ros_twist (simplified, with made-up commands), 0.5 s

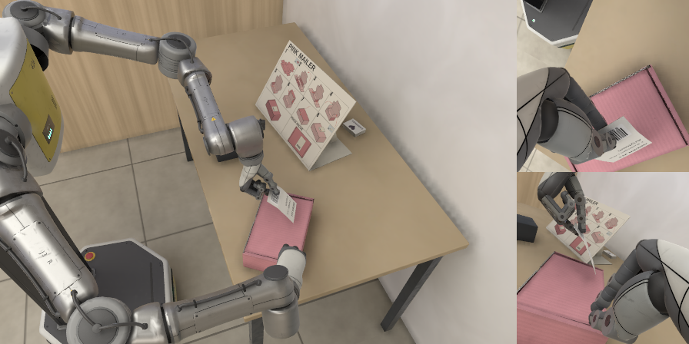R 650 -365 944, 4 48 -88, 55 72 42, 0, tips 17 40 133, 20 53 135, 7 47 74, -11 45 65. L 672 -170 988, 66 -30 -68, 67 -18 72, 0, tips 18 -45 134, 18 -57 135, 7 -49 68, -11 -47 60. Base. Camera 483 -850 1884, 14 64 -75, 98 -21 0

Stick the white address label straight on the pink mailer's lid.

right_twist: {linear: {x: 0.000, y: 0.000, z: 0.000}, angular: {x: 0.00, y: 0.00, z: 0.00}}
right_gripper: {position: 0.000}
right_thumb: {thumb_x: 0.000, thumb_y: 0.000, thumb_z: 0.000}
right_index: {index_x: 0.000, index_y: 0.000, index_z: 0.000}
right_middle: {middle_x: 0.000, middle_y: 0.000, middle_z: 0.000}
right_ring: {ring_x: 0.000, ring_y: 0.000, ring_z: 0.000}
left_twist: {linear: {x: 0.015, y: -0.063, z: -0.003}, angular: {x: 0.00, y: -0.01, z: -0.10}}
left_gripper: {position: 0.000}
left_thumb: {thumb_x: -0.002, thumb_y: 0.000, thumb_z: 0.000}
left_index: {index_x: 0.000, index_y: 0.000, index_z: 0.000}
left_middle: {middle_x: 0.000, middle_y: 0.000, middle_z: 0.000}
left_ring: {ring_x: 0.000, ring_y: 0.000, ring_z: 0.000}
cmd_vel: {linear: {x: 0.000, y: 0.000}, angular: {z: 0.000}}
